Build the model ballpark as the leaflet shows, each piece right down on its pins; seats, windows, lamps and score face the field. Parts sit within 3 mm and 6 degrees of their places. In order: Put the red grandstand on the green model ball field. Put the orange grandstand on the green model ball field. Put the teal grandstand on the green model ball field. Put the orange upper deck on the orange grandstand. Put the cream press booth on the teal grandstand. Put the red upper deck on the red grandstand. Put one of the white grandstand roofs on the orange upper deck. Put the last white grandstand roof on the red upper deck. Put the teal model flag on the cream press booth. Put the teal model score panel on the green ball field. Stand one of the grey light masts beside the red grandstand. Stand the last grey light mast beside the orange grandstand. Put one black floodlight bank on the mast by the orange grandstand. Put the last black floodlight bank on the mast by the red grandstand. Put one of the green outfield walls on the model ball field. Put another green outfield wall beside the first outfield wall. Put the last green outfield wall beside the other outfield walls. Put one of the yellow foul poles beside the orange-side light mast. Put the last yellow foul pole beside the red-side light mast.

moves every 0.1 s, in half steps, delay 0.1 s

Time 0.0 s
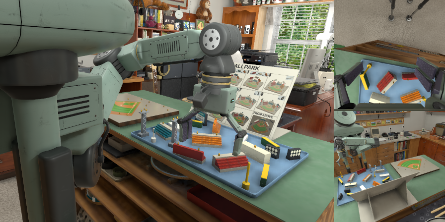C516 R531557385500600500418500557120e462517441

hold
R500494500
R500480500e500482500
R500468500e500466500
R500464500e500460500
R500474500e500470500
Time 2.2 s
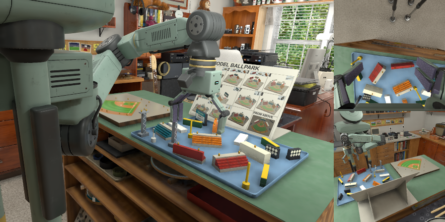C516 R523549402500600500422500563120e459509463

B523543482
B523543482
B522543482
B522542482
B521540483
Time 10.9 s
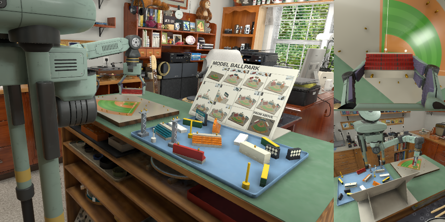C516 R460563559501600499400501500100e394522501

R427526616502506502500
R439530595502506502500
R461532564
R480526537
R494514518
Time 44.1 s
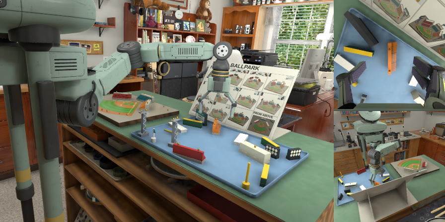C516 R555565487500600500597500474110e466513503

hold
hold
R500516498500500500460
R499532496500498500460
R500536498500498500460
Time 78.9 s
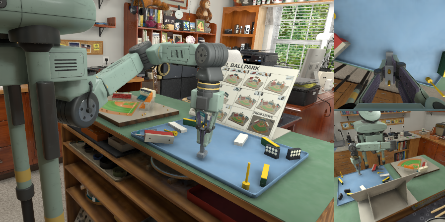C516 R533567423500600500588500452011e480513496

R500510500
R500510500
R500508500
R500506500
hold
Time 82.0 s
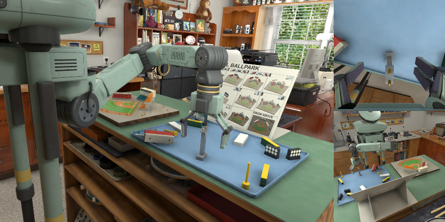C516 R533568423500600500588500452117e480513496

R500418500
R495408505498498502500
R481424516492490508500
R468452530484482512500e462506525
R458488542481474514500e448530544
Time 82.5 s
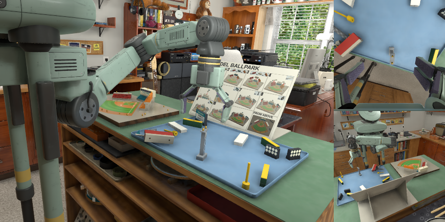C516 R530548426496600494591501458116e474507496

R451512548477470515500
R447522548475470516500
R447520548474470514500
R449520548474470512500
R451520548474470512500
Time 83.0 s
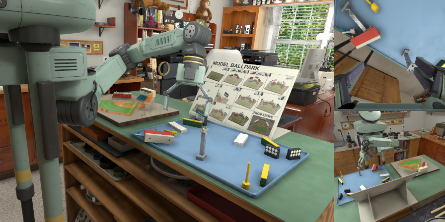C516 R517552439490595470598506483116e454519509

R451520548474468510500e404566531
R451520546473468508500
R449520548473468506500
R451526548473470506500
R456536542474472504500
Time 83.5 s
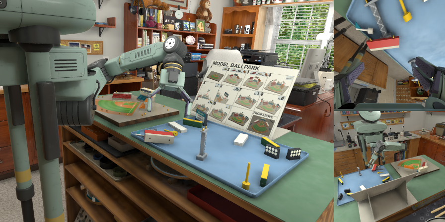C516 R504558451496584445599511510116e426537514

R467546534480476502500
R482548518
R495540505
R500524500500500500500
R500510500
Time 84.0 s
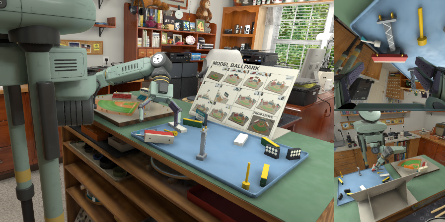C516 R499568456502578438597514520117e414548513

hold
hold
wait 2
Re487452495
Re477416489
Re478412484
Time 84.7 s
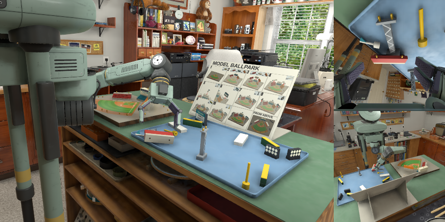C516 R499568456502578437597513520116e413545513

Re484424483
Re486424481
Re489430480
hold
Re498478492
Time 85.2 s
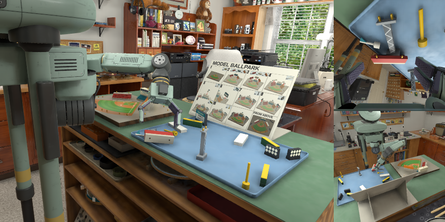C516 R499568456502578437597514520116e409524508

hold
hold
hold
R500508492
R502518483498502500500
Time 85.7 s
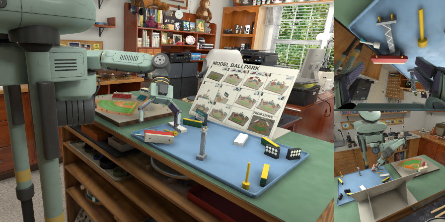C516 R499568456502578437597513520116e408521507

R504522479496502499500
R504522479496502499500
R502520479496500499500
R502518481496500499500
R502512489
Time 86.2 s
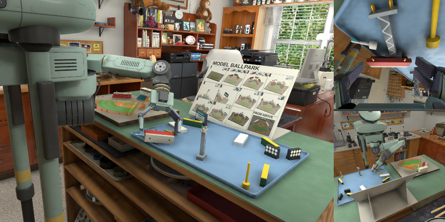C516 R500574450502576435597514518117e410524509

R501506496
hold
hold
R497502503502500502500
R495502503504500501500
R497502503504498499500
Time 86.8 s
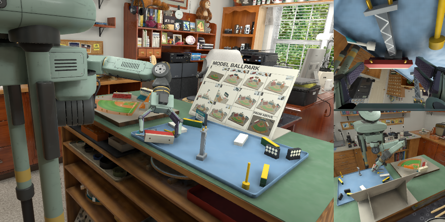C516 R500575449502576435597514518117e411525509

hold
hold
hold
R500500500500500500477
hold
hold
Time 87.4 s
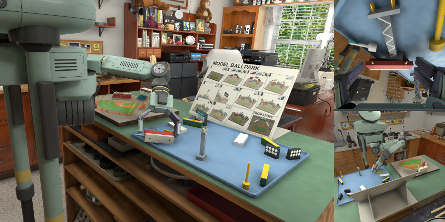C516 R499575450502577436597513519116e410524508

hold
hold
hold
hold
hold
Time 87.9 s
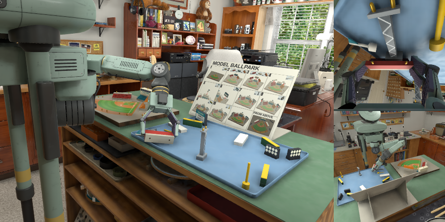C516 R499575450502577436597513519100e410524508

R500500500500500500490
R500498502
R500486502
R500464500
R507452503508508500500
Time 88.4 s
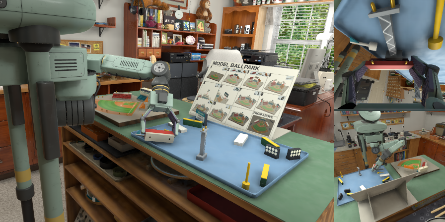C516 R499573450502577436597513519100e410524508

R518456508521520502500
R529470512529528502500e581464507
R536488515535534501500e594492516
R536500517536536498500e598512517
R538504516538536496500e590496507
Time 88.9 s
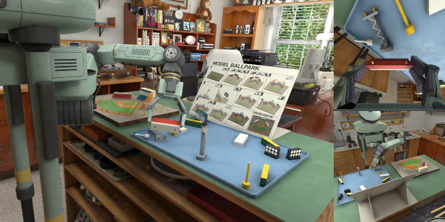C516 R506566453490589455599511501099e424517509

R538504516539534493500e576476493
R538504516539534491500e570484493
R539504518538536487500e564498494
R541504518536534486500e555490490
R538502516535534484500e540476485
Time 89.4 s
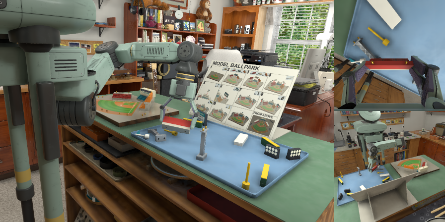C516 R516567457489599491596508472099e444515509

R540502516535534482500
R538502516533532481500
R539502518532534479500e522506497
R540502516532534477500e520526508
R542504515529534475500
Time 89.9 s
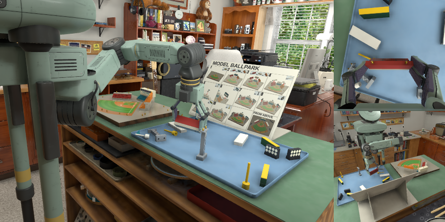C516 R526567461508597522584505446099e452511506

R540502516529532473500
R540500516528532471500
R540502514524532470500
R540502516522532471500
R540506516522532469500
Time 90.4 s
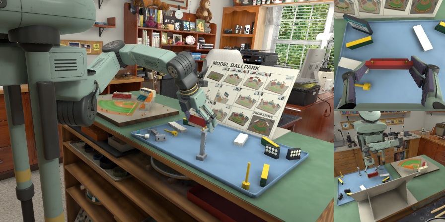C516 R537568465540583538566502425099e451514507

R538512514519530467500
R530522508515524474500
R517534504507516484500
R506534501
R500522502500502498500
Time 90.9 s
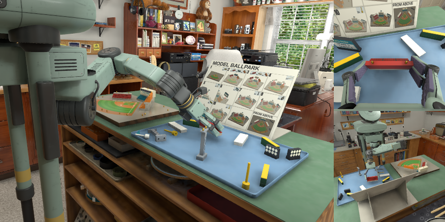C516 R545573468564567537550500413099e445520511

hold
hold
hold
R500502500
R500506500
R500510500
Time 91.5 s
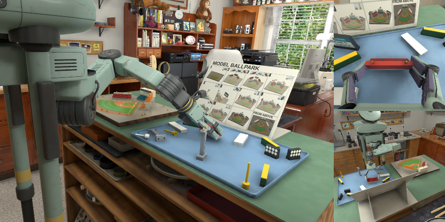C516 R545575468564567537550500413099e445522511

R500510500
R500508500
R500506500
R500506500
hold
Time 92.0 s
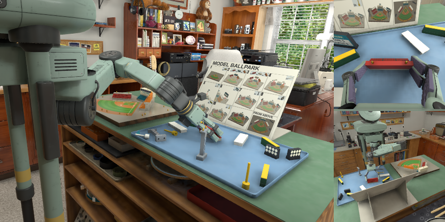C516 R545577468564567537550500413099e446524512

R498504500
hold
R500500500500500500500
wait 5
R500500500500500500516
hold
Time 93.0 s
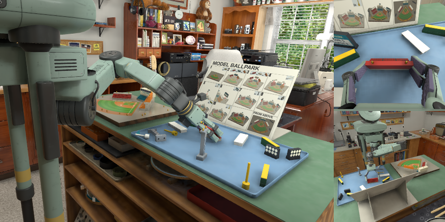C516 R545577468564567537549501413099e446524512

hold
hold
hold
hold
hold
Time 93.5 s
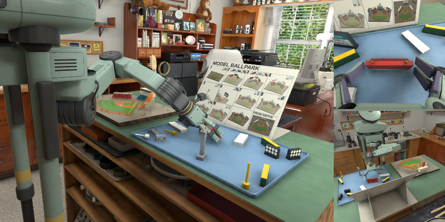C516 R545577468564567537549501413116e446524512

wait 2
R500500502495500507500
R500498502489500517500
R502498502485500526500
R502502502481500533500
R502504502478500538500
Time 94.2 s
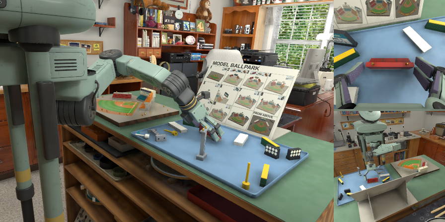C516 R545577468554578531549501413116e446522511

R502506502478500538500
R502506502478500538500
R502506500478500538500
R502508500478500538500
R502508502478498538500
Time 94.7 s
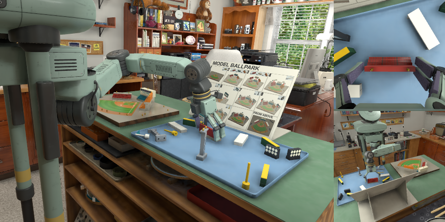C516 R546579469524596513549500413116e454522510

R500508502481498533500
R500506502487500525500
R500504500491500516500
R500502500496500509500
hold
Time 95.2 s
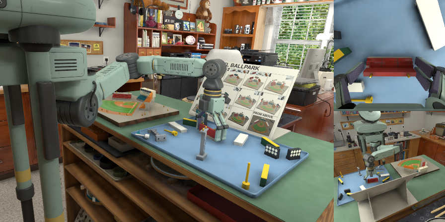C516 R546580469500600500550500413116e464525508

R500500500
hold
hold
R500500500500500500478
hold
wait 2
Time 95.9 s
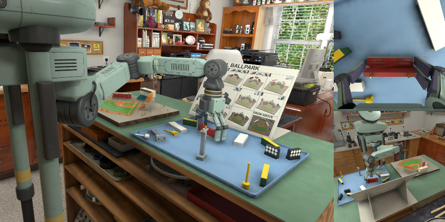C516 R546580469500600500550500413108e465525508

hold
hold
R500500500500500500492
hold
R500494500
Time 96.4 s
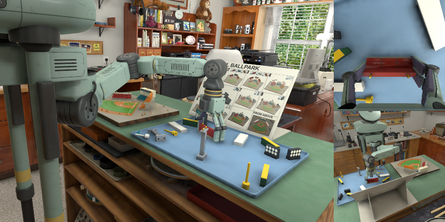C516 R546580469500600500550500413100e465525508

R500472502
R497442505500502500500
R487410515500508500500
R473396528500516500500
R457404548500524502500
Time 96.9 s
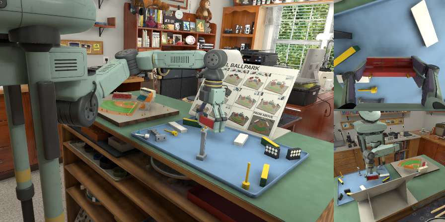C516 R545569470500600500547500412099e463520507

R443424566500534502500e443494512
R435456578500540502500e432514519
R429480585500542502500e422514517
R425494588500544502500e410498510
R425496586500544500500e409494504
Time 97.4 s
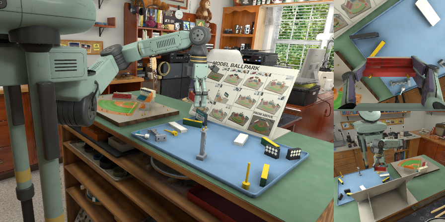C516 R530553487500600500519500402099e447518510

R425498586500546500500e411490497
R425500586500546502500e420504497
R425498586500544502500e424496490
R425498586500544502500e430498489
R425496586500544500500e436500488
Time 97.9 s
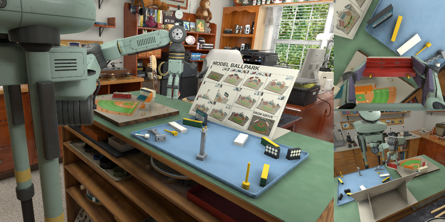C516 R511552510500600500478500403099e424517509

R427498586502546500500e439496485
R427498586502544500500e448502487
R426498584502544502500e459504489
R425500586500546502500e462498486
R427498586500544502500e468496486
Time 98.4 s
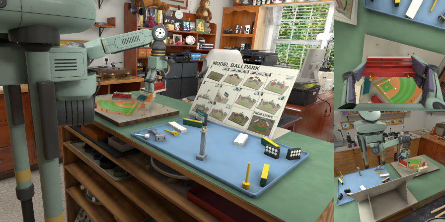C516 R489552535500600500438500422099e407518505

R425496586502544500500
R426498584502544500500e480504494
R427500586500546502500e488490490
R429496585502544502500e497492497
R427496586502544500500e502502502
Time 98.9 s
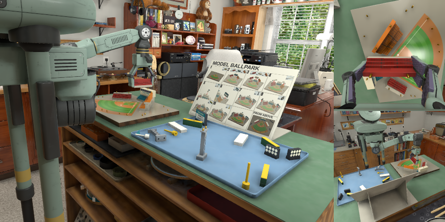C516 R472551556500600499414500450099e403518504

R427500586502544500500
R427504588502546502500
R431512585502544502500
R435532578502542502500
R445548565502534502500
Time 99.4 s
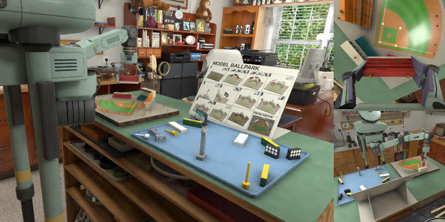C516 R452552578501600499401500488099e407520506

R466554542502522502500
R488548519502510502500
R497528507502504502500
R500512502
hold
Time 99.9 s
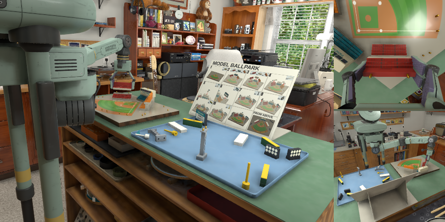C516 R444563588500600500400500505099e408525508

hold
hold
hold
R502504500496500499500
R502508498494500499500
R502512500
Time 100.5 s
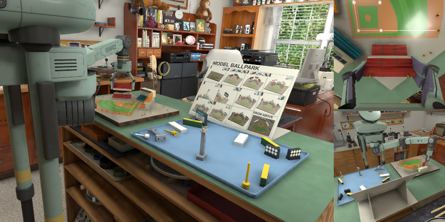C516 R444564588500600498400500506099e409526509

R500510500498500500500
R500510500
R500510500
R500512500
R500510500
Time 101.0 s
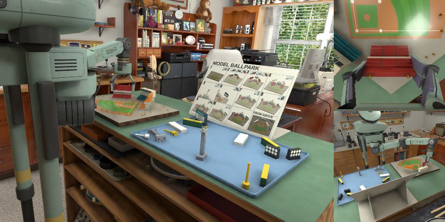C516 R444567588500600497400500506099e410527509

R500506500
R500504500
hold
hold
R500500500
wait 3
R500500500500500500510
hold
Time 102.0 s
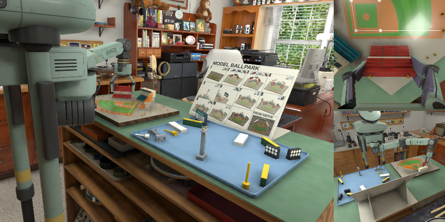C516 R444568588500600497400500506099e409528509

hold
hold
R500498500
R500482500504500499500
R502460500506500501500
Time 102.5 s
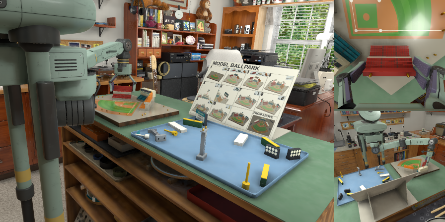C516 R444567588500600497400500506110e409528509

R503422495504498501500
R512402487502492500500
R536428459500476500500
R560466429500462500500
R573494414500454500500
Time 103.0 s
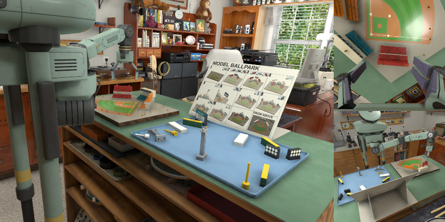C516 R450550582500600500400500494110e411519507

R575504414500452500500
R577508413498450498500
R579510411498450498500
R578508415498452498500
R580508415498452498500
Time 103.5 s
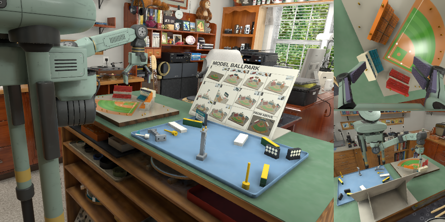C516 R469550559500600501412500452110e403517503

R582510414498450498500
R580510417498452498500
R582510414498450498500
R580508417498452498500
R584508416498452498500
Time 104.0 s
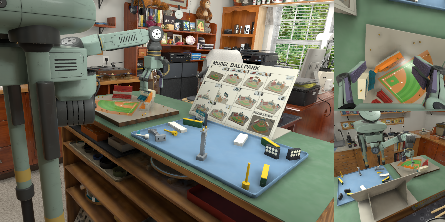C516 R490553537500600501442500418110e408512503

R581508421500452500500e549486508
R582508418500450500500e556498514
R583508420500452498500e563508517
R585508420498452498500e569510517
R585508422498452498500e574502510
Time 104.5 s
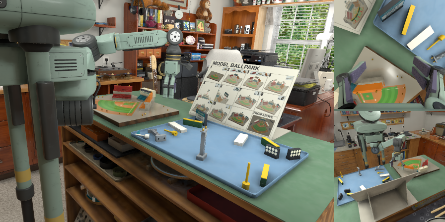C516 R514555514500600500487500401110e425510507

R586508424500450500500e580508509
R584508424500450500500e585506504
R586508424500452498500e585496496
R586508426500452498500e589506495
R586508426500452498500e594506488
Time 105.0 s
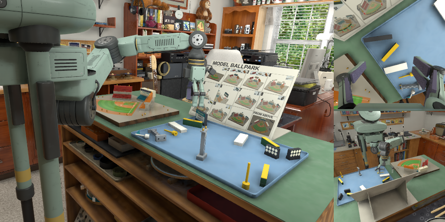C516 R534557495499600500527500404110e443510507

R588508425500452498500e593498477
R588506425500452498500e594502473
R586508428500452498500e596516473
R587514430500452500500e595512465
R589520429500452500500e592506455
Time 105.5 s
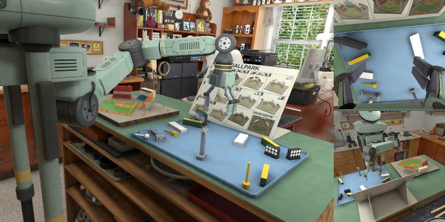C516 R557559476499600500566500425110e469512501

R584532434502454498500
R573548443502460498500
R551556462500474498500
R523552483500488498500
R507534496500494498500
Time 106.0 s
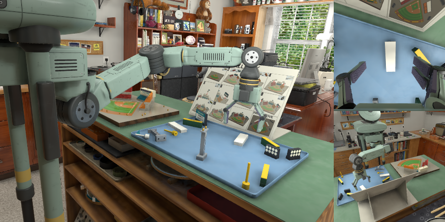C516 R575570461499600500587501450110e489515490

R502514500
hold
hold
hold
hold
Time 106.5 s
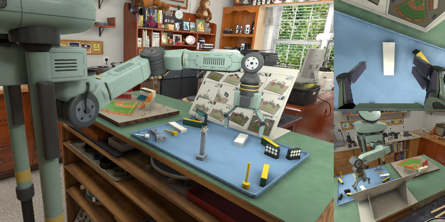C516 R575573461500600500587500452110e490517491

R500500500500500500460
R500500500500500500460
R500500500500500500460
R500500500500500500460
R500500500500500500460
R500500500500500500460
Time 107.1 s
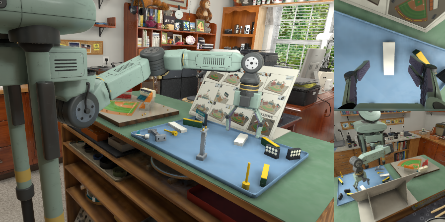C516 R575573461500600500587500452086e490517491

R500500500500500500465
hold
hold
hold
hold
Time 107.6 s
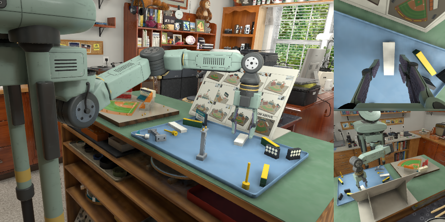C516 R575573461500600500587500452047e490517491

hold
R500498500
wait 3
R500502500
R498512502
R498524502
